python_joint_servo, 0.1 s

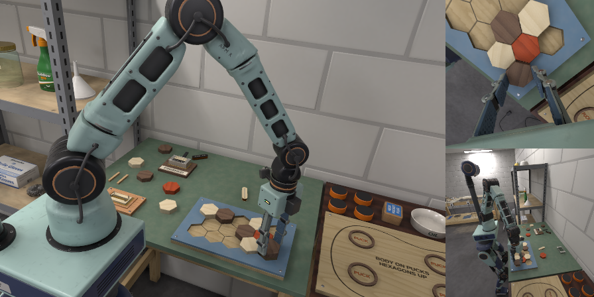R joints 51 32 -6 113 6 35 -121, 282 -368 48, 0 1 -100, 87 -50 0, 51. Torso joints 405. Base. Camera -383 -426 657, 84 27 -47, 35 -93 8
arm.servo_j([0.889, 0.560, -0.102, 1.975, 0.102, 0.617, -2.107])
arm.gripper.move(0.051)
torso.move(0.405)
base.move(0.000, 0.000, 0.000)

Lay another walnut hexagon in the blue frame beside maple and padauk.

arm.servo_j([0.891, 0.572, -0.100, 1.976, 0.103, 0.603, -2.109])
arm.gripper.move(0.043)
